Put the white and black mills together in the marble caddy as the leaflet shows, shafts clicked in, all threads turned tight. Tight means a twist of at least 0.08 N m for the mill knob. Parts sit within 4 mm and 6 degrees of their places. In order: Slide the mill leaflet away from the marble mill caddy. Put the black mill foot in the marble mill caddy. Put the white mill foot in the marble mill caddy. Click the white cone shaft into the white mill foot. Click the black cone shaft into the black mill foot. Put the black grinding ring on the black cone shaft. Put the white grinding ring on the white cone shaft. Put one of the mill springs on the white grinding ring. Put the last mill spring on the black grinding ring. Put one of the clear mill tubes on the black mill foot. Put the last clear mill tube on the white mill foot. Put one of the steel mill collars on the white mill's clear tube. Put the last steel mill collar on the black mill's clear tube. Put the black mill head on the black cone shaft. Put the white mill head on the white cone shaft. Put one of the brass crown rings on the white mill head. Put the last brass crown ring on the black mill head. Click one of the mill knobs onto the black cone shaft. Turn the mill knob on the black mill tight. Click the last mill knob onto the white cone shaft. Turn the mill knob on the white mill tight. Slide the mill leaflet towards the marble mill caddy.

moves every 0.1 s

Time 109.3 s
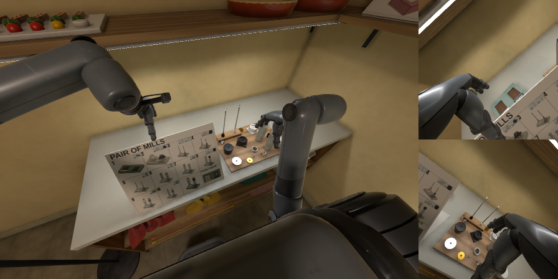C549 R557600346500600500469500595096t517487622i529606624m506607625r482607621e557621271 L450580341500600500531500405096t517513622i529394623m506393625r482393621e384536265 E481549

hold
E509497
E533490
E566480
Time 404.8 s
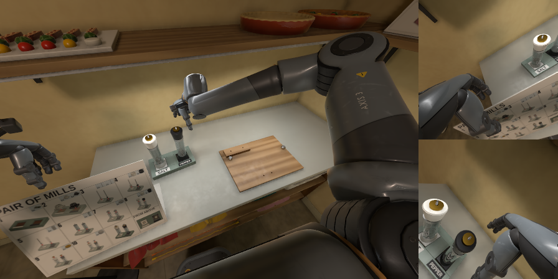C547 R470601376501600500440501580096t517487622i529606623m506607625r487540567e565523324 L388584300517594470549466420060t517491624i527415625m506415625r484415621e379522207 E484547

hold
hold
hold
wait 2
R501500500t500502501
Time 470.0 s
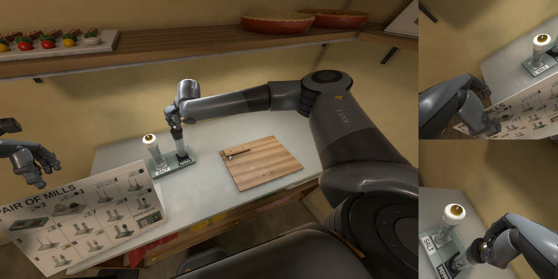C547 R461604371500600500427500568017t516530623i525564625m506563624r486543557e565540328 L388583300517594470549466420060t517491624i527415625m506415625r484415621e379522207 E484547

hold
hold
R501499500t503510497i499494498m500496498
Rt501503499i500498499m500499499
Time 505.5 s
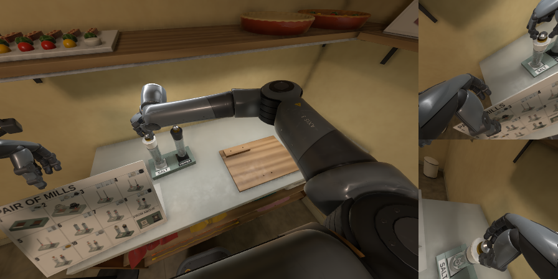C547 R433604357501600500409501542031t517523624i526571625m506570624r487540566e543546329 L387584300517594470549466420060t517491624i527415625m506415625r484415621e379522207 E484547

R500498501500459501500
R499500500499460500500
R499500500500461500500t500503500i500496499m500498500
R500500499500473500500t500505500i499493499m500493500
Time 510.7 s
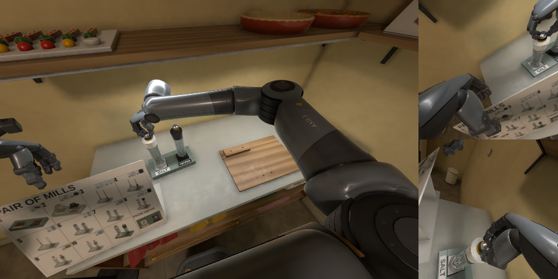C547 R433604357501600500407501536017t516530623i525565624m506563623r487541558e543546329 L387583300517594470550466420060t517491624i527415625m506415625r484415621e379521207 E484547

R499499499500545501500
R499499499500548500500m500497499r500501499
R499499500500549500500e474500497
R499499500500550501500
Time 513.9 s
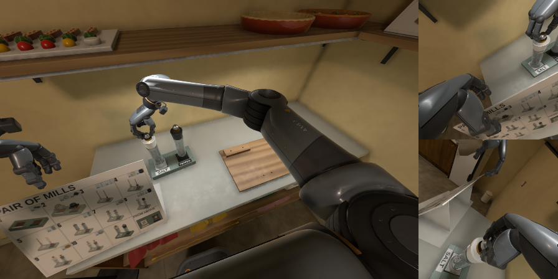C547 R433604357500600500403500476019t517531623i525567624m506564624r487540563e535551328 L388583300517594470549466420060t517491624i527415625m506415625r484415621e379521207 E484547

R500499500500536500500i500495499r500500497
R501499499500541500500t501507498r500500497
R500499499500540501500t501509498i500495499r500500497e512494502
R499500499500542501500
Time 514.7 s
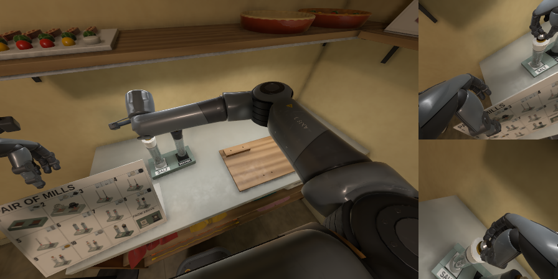C547 R433603357500600499453501588017t516530623i525565625m506563624r487541557e537547329 L387583300517594470550466420060t517491624i527415625m506415625r484415621e379522207 E484547

R500500500500551500500
R500500500500552499500
R499500499500551499500
R500500499500546499500t501507498i500496499m500497499r500501500e457504479
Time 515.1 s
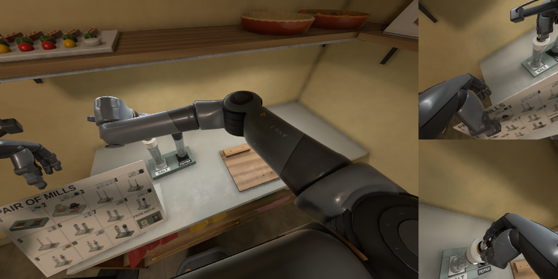C547 R432604357499600500527500596017t516531623i525565624m506563624r487542557e519550323 L388584300517594470549466420060t517491624i527415625m506415625r484415621e379522207 E484547

R501500499500529499500t500502500i500499500m500499500r500501500
R501500499500513500500t500499500i500501500m500501500r500499500
Rt500499500i500501500m500502500r500499500
Rt500498500i500502500m500502500
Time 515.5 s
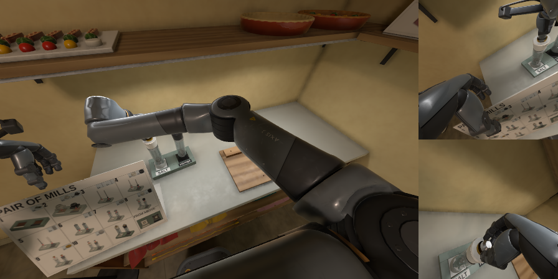C547 R432604357499600500545500589021t516528623i525567625m506565624r487542557e512551319 L387584300517594470549466420060t517491624i527415625m506415625r484415621e379522207 E484547

Rt501498500i500503500m500503500
Rt501496500i500503500m500504500
hold
Rr500500502
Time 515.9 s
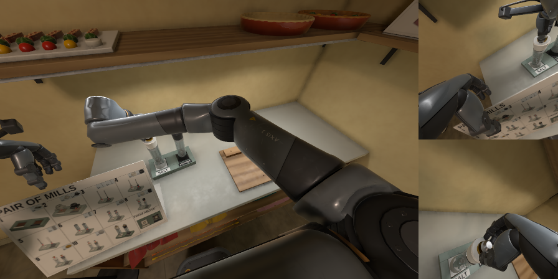C547 R433604357500600500545500589028t516524623i526570625m506569624r487542557e512551319 L388584300517594470549466420060t517491624i527415625m506415625r484415621e379522207 E484547

R500500500500485499500m500501500r500499505
R500499500500465499500t500499500m500501500r500498506
R502500501500453500500i500501500r500499506e544493521
R502500501500450500500r500500505
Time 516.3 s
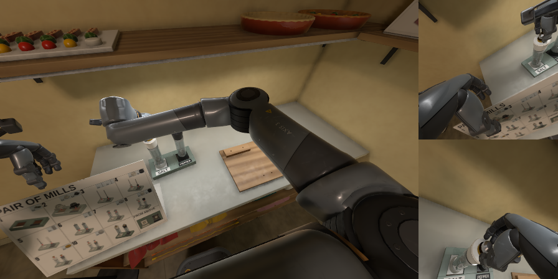C547 R432604357501600500493500600030t516524623i526570625m506570624r487540564e523548325 L388583300517594470549465420060t517491624i527415625m506415625r484415621e379521207 E484547

R502499500500449500500
R501500500499450500500m500501500r500500502e539496509
R500500500499450500500
R500500500500449500500
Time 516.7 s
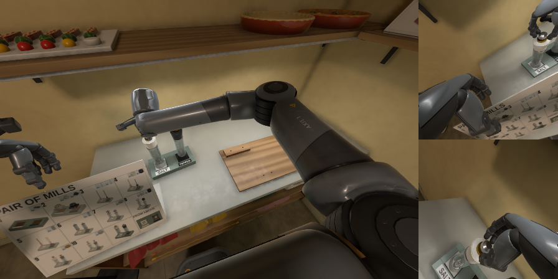C547 R433604357501600500426501567031t516524623i526571625m506571624r487540566e539547329 L387583300517594470550466420060t517491624i527415625m506415625r484415621e379521207 E484547

R500500501500452501500e514493501 Le500500501
R500499502499457501500
R500498502500459500500
R499500500500460500500
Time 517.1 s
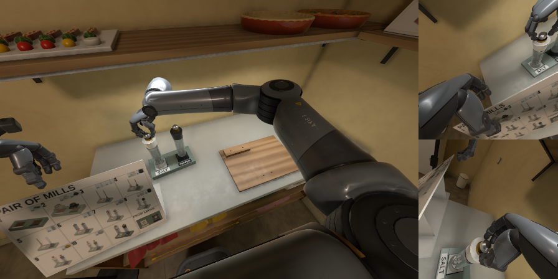C547 R433604357501600501400501507031t516524623i526571625m506571624r487540567e542546329 L387583300517594470550466420060t517491624i527415625m506415625r484415621e379521207 E484547

R499500500500460500500t500501500i500499500
R500500499499471500500t500506500i499493500m500494500
R500500499500486500500t500510500i499490500m500489500
R501500500500495500500t501504500i500498500m500499500
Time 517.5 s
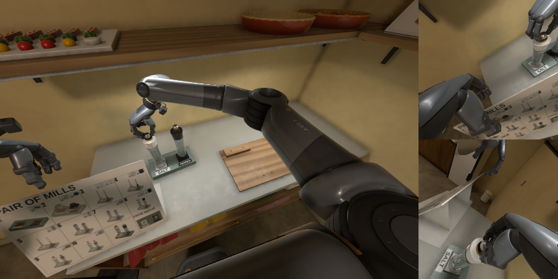C547 R433604357500600500404500473021t516528624i525565625m506565624r487540567e535550328 L388583300517594470549466420060t517491624i527415625m506415625r484415621e379521207 E484547

R501500499500498500500t501506498i500499499m500501499r500500498
R501500500500498500500t501510497i500497498m500500499r500500497
R500500500t501508497m500498499r500500497
R499500500500511500500t501508498i499493498m500496499r500500497
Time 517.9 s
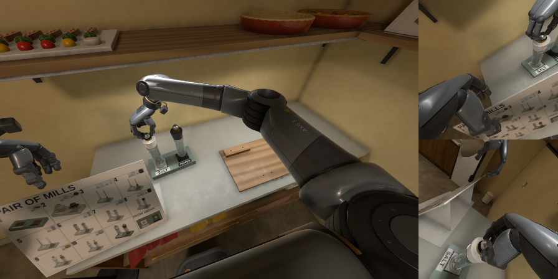C547 R433604357500600500404500472019t516531623i525566624m506565623r487540563e534551328 L388583300517594470549466420060t517491624i527415625m506415625r484415621e379521207 E484547

R500499500501529500500t501508498r500500497
R501499500501538500500r500500497
R501499499500539501500r500500497e516492503
R500499499499540501500t502509498
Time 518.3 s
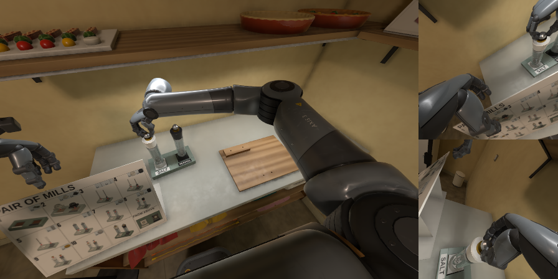C547 R433603357501600500404501527018t516530623i525566624m506564623r487540560e542546330 L387583300517594470549466420060t517491624i527415625m506415625r484415621e379521207 E484547

R499499499500542501500r500501497
R498499499500545500500
R498499499500548501500
R499499500500549501500r500501499
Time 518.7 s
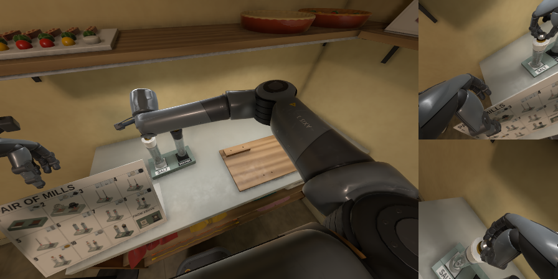C547 R433603357500600500436501577018t516530623i525566624m506564623r487541557e539546329 L387582300517594470550466420060t517491624i527415625m506415625r484415621e379521207 E484547

R500499500500550500500
R499499500500550500500e458500490
R499499499500550500500
R500499499500549500500r500501500
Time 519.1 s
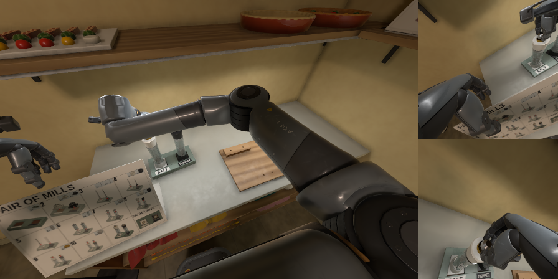C547 R432603357499600500514501599018t516530623i525566624m506564623r487542557e523547325 L388582300517594470549466420060t517491624i527415625m506415625r484415621e379521207 E484547

R500499498500536499500t501504499i500497499m500499499
R501499499500517499500t500499500i500501500m500501500r500499500
R502500500500507500500t500499500r500499500
R502500500t500498500i500502500m500502500
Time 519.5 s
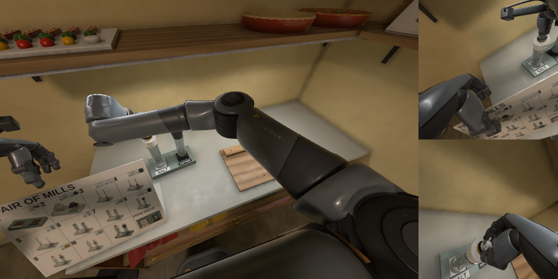C547 R433603357499600500539500592021t516529623i525567624m506565623r487542557e514549321 L388582300517594470549466420060t517491624i527415625m506415625r484415621e379521207 E484547

R501500500499487499500t500498500i500502500m500502500
R500500500500466499500t500497500i500503500m500503500e532494515
R500500501500455500500i500501500m500502500
R501500500500451500500t500498500r500500502e545494515
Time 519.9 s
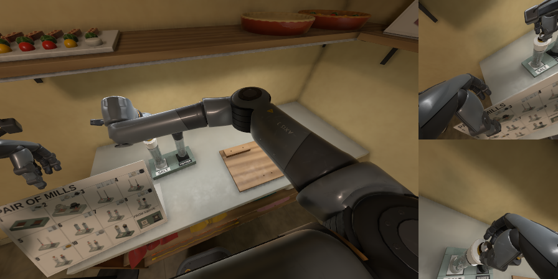C547 R432604357500600500489500599027t516526623i526569624m506568623r487542557e525549325 L388584300517594470549466420060t517491624i527415625m506415625r484415621e379521207 E484547

R502501500500450500500t501498500i500501500m500501500r500499505
R501500500500450500500m500502501r500499505
R500499500500451500500r500499506e530495506
R500500500499451500500t500499501r500499505
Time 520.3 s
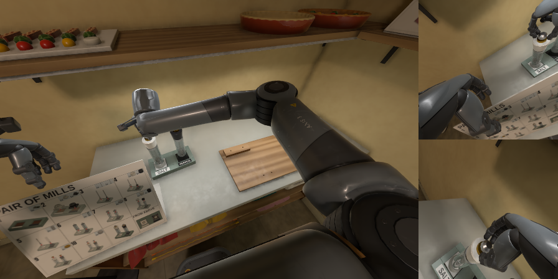C547 R433604357501600500431500572029t517524623i526570624m506570624r487541562e540547329 L387583300517594470550466420060t517491624i527415625m506415625r484415621e379521207 E484547

R500499501499453500500e512492501 Le500499500
R500499501500457501500r500500502
R500498501500460501500
R500500500499460500500
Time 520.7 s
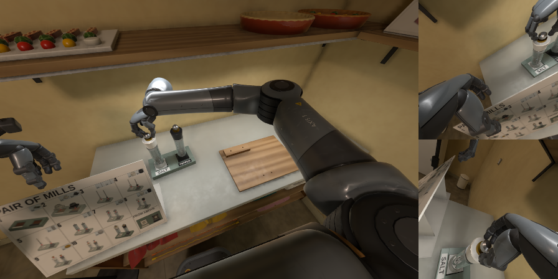C547 R433604357500600500401500514030t516523624i526570624m506570624r487540566e542546329 L387583300517594470550466420060t517491624i527415625m506415625r484415621e379521207 E484547

R499500500500460500500t500503499i500499500m500499500
R499501499500470500500t500507499i499494500m500493500
R500500499500484500500t500506500i499490500m500490500
R501500499500494500500t500501500i500496500m500495500
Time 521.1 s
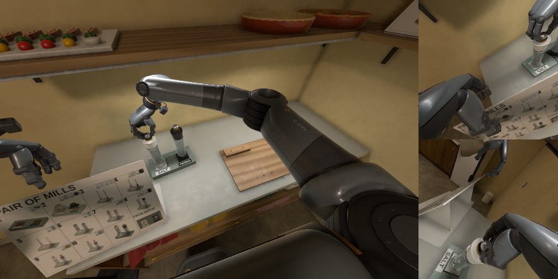C547 R433604357500600500405500470021t517528623i525565625m506564625r487540566e535551328 L388583300517594470549466420060t517491624i527415625m506415625r484415621e379521207 E484547

hold
Rt501505498i500500499
Rt501510498i500496499m500497499r500500497
R500500500500501500500t501512497i500495499m500495498
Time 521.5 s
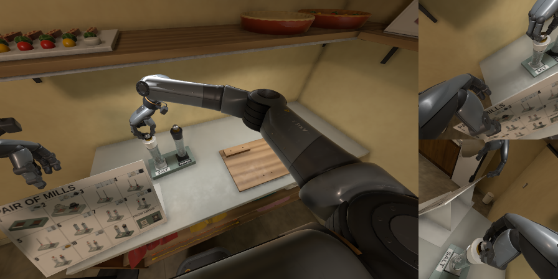C547 R433604357500600500405500469019t517529623i525564624m506564625r487540565e534551328 L387583300517594470550466420060t517491624i527415625m506415625r484415621e379521207 E484547

R500499501500514499500r500500497
R500499501500531500500i500494499m500494498r500500497e521483504 Le500500501
R500499500501539501500r500500497
R500499499501539501500r500500497e515475501
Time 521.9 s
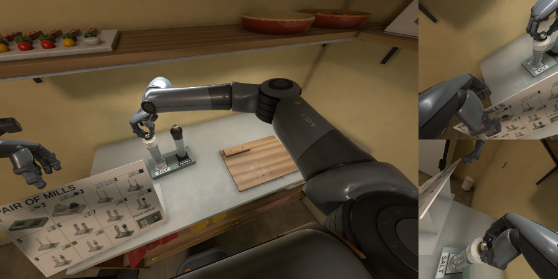C547 R433604357501600501401501514018t516529623i525564625m506563625r487540561e541545329 L387583300517594470549466420060t517491624i527415625m506415625r484415621e379521207 E484547

R500499499500538501500r500500497
R499499500499541501500
R499499500499544500500e490496499
R499499500500547500500r500501498 Le499502500
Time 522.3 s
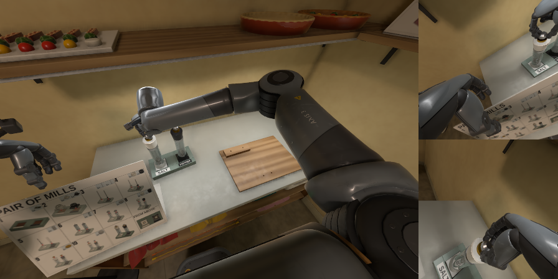C547 R433605357501600499429501570018t516529623i525563625m506563625r487540558e541541329 L387584300517594470550466420060t517491624i527415625m506415625r484415621e379522207 E484547

R499499499500550501500e471498495
R499499499500552501500
R499499500500552500500r500502499
R499499500500552500500e455506485
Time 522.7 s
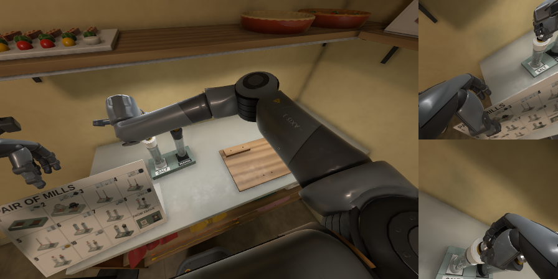C547 R432604357500600499488501599018t516529623i525563625m506563625r487542557e526541326 L387583300517594470550466420060t517491624i527415625m506415625r484415621e379522207 E484547

R500499499500553500500
R501499498500543500500t501506499i500497499m500497499
R500499497499523499500t500501500i500499500m500499500r500499500
R500499499499509499500t500499500i500501500m500501500
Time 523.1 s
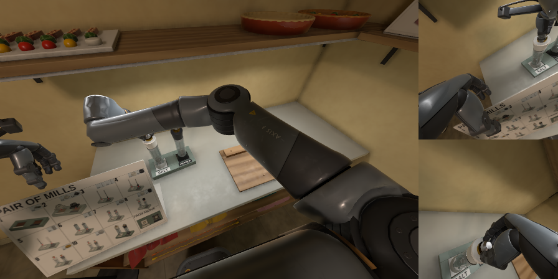C547 R433604357500600500547500588020t516528623i525564625m506564625r486542556e511545319 L388584300517594470549466420060t517491624i527415625m506415625r484415621e379522207 E484547

R501500500500504500500t500499500i500502500m500502500
R502500500500493500500t500498500i500503500m500502500e507495504
R500500500500471500500t500497500i500503500m500502500
R500500500500455500500t501496500i500505500m500506499r500499504
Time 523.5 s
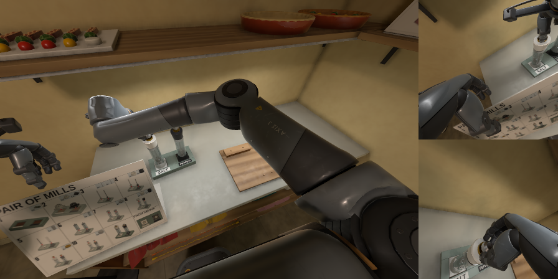C547 R432604357500600500522500598025t516525623i525567625m506567625r487542556e515543321 L388583300517594470549466420060t517491624i527415625m506415625r484415621e379522207 E484547

R502500500500449500500m500505499r500498506e546490519
R502500501500448500500r500499508
R501500500500447500500
R501500500500448500500r500500504e536500508
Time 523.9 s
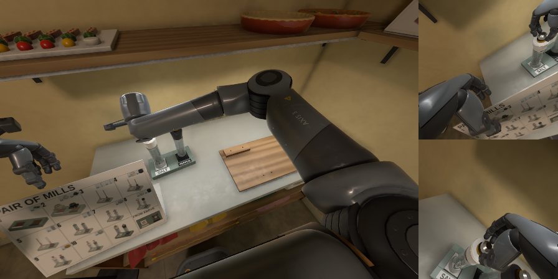C547 R432604357501600500447500584031t517523623i526571625m506571624r487540565e533540328 L387583300517594470550466420060t517491624i527415625m506415625r484415621e379522207 E484547

R500500500500449500500
R500500500500452500500e517492501
R500500501499458500500r500500501
R500498502499462500500
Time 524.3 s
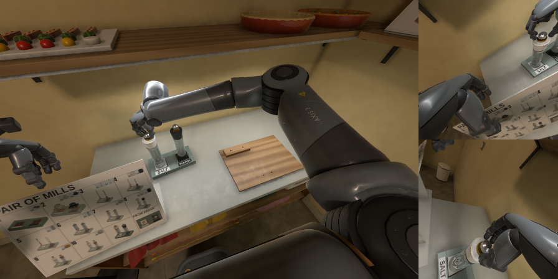C547 R433603357501600500405501531031t517523623i526571625m506571624r487540566e541538329 L387583300517594470550466420060t517491624i527415625m506415625r484415621e379522207 E484547

R500499501500463500500
R499500500500463500500e489527500
R500501500500463500500t500501500i500498500m500499500e481537498
R501502499500474500500t500507500i499494500m500493500
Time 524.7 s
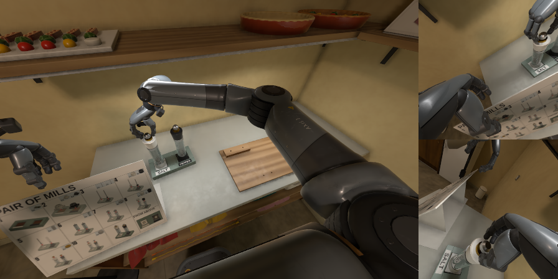C547 R433604357500600500402500478030t517523623i526569625m506570624r487540567e537549329 L387583300517594470550466420060t517491624i527415625m506415625r484415621e379522207 E484547

R501501499500488500500t500510500m500489500
R500500500500495500500t500504500i499494500m500495500
Rt500498500m500495500
R501500500500498500500t501503499i500497499m500499499
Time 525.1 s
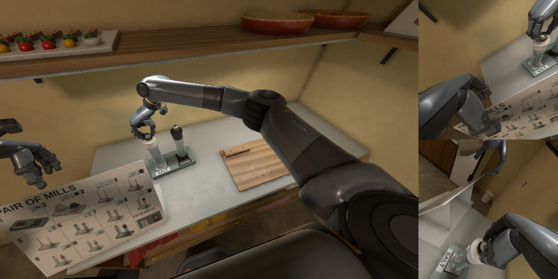C547 R433604357500600500404500471020t517527624i525564625m506563625r487540567e534551328 L387584300517594470549466420060t517491624i527415625m506415625r484415621e379522207 E484547

Rt501510498i500497499m500498499r500500497
R500500501500513500500t501514496i500495498m500497498
R500499500500531500500t501512497r500500497
R501499500501539500500i500494498m500496498r500500497
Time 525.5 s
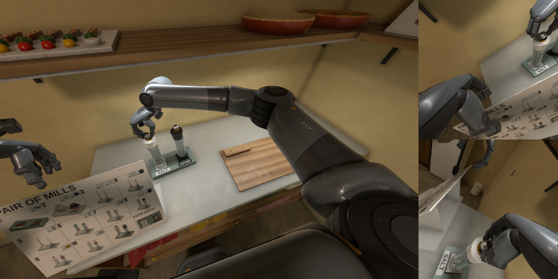C547 R433604357501600500400501499017t516530623i525564625m506563624r487540563e539550329 L388584300517594470549465420060t517491624i527415625m506415625r484415621e379522207 E484547

R501499499500540500500i499493498m500495498r500500497e516491502 Le500501500
R500499499500540501500r500500497
R498499499500543501500r500500497
R499499500500546501500t502511497
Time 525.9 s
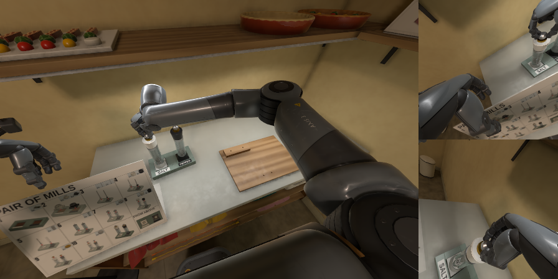C547 R433604357501600500414501551017t516530623i525564625m506562624r487540560e543547329 L387583300517594470549466420060t517491624i527415625m506415625r484415621e379522207 E484547

R499499499500548501500r500501498
R499499499500550500500
R499499500500550500500e465502492
R499499500500550500500r500501499
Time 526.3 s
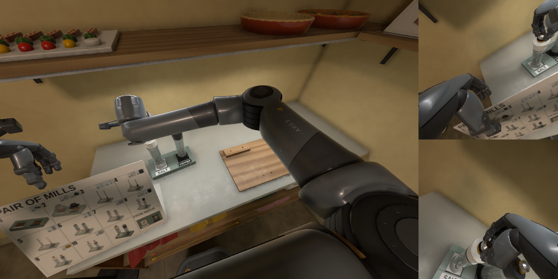C547 R433605357500600499480501598017t516530623i525564625m506562624r487541558e531549328 L387584300517594470550466420060t517491624i527415625m506415625r484415621e379522207 E484547

R500499500500550500500
R500499499500549500500e455503481
R500499498500533499500
R500499498500513499500
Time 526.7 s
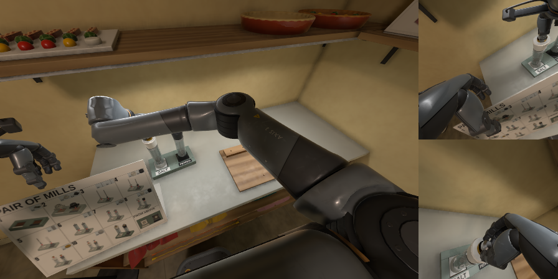C547 R433604357500600500535500594017t516530623i525564625m506562624r487542557e515550321 L388583300517594470549466420060t517491624i527415625m506415625r484415621e379522207 E484547

hold
hold
hold
hold
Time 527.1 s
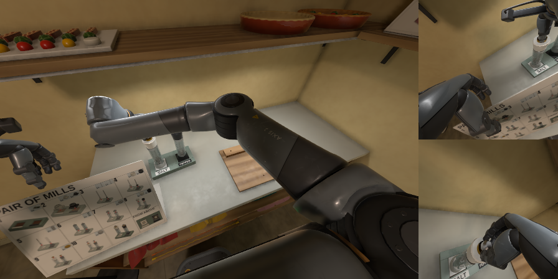C547 R432604357500600500537500593017t516530623i525564625m506562624r487542557e514550320 L387583300517594470550466420060t517491624i527415625m506415625r484415621e379522207 E484547

hold
R499498499
hold
hold
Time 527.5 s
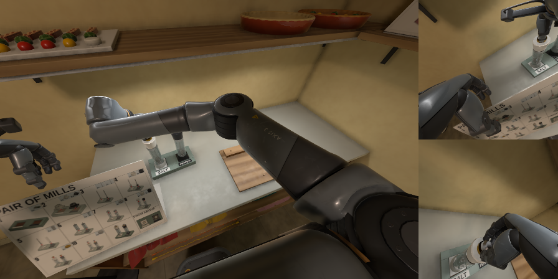C547 R432604357500600500537500593017t516530623i525564625m506562624r487542557e514550320 L388583300517594470549466420060t517491624i527415625m506415625r484415621e379522207 E484547

R501498500500502500500t502510498i500494499m500496499r500501499
R501498500500503500500t501504499i500498499m500498499
R500498499500503500500t500499500i500500499m500500499r500499500
R500498499500500500500t500499500i500501500m500501500r500499501
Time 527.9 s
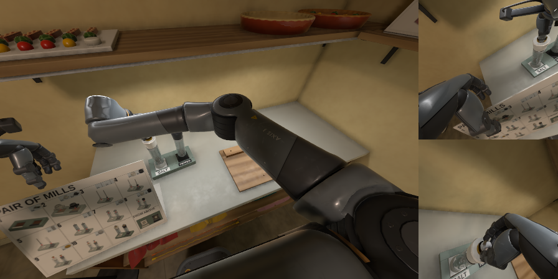C547 R432604357500600500541500591019t516528623i525565624m506563624r486543557e513550320 L388583300517594470549466420060t517491624i527415625m506415625r484415621e379522207 E484547

R500499500500481500500t500499500i500502500m500502500
R501500500500461500500t500498500i500502500m500503500
R502500501500452500500t500496500i500504500m500505500e544493519
R502500501500450500500t500496500m500505500r500499504
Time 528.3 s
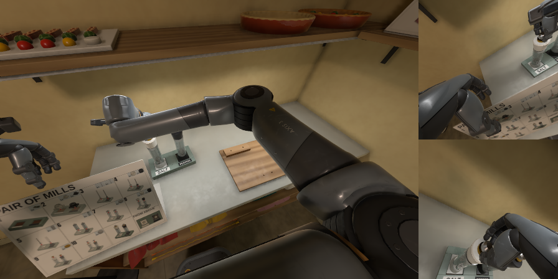C547 R432603357500600500484500599027t516525623i525569625m506568624r487542558e525548326 L387583300517594470549466420060t517491624i527415625m506415625r484415621e379522207 E484547

R501500500500451500500r500498506
R500500500500451500500i500501500r500498506e536498507
R500500500500450500500r500500505
R501500500499451500500
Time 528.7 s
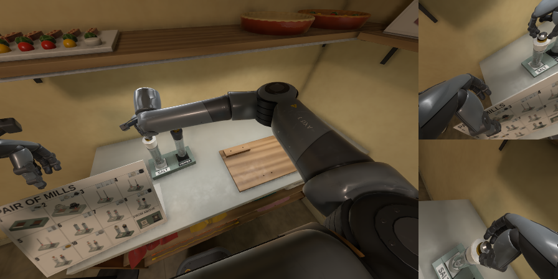C547 R433604357501600500421501561031t516523623i526570625m506571624r487540565e541547329 L387584300517594470549466420060t517491624i527415625m506415625r484415621e379522207 E484547

R501501500499454500500e510492501
R500500501500458501500r500500501
R499499501500461501500
R499500500499461500500
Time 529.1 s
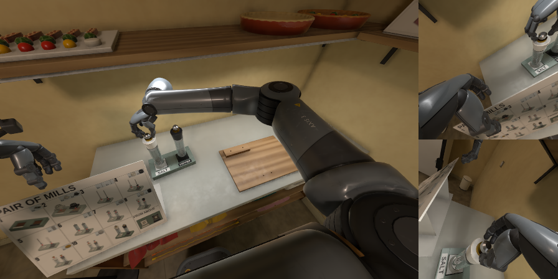C547 R432604357500600500400500502031t516523623i526570625m506571624r487540566e541547329 L387584300517594470550466420060t517491624i527415625m506415625r484415621e379522207 E484547

R500500500499463500500t501503500i500497500m500498500
R500501499500474500500t501508500i499492500m500492500
R500501499500486500500t500501500i500499500m500500501
Rt500505499i500498499m500498499r500500499
